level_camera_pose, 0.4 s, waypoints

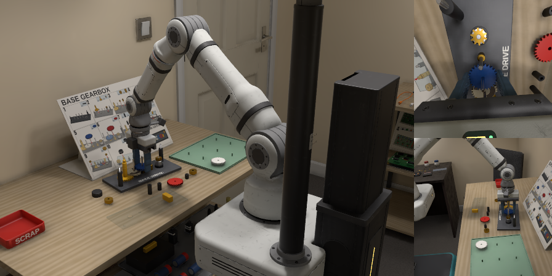R -228 710 1505, 0 100 0, 69 0 -72, 50. Base. Camera 1511, 0 37 93, 100 0 0
R443678626500600500569500428050 B500500500

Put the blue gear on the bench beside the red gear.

R443673626501600500569500428040
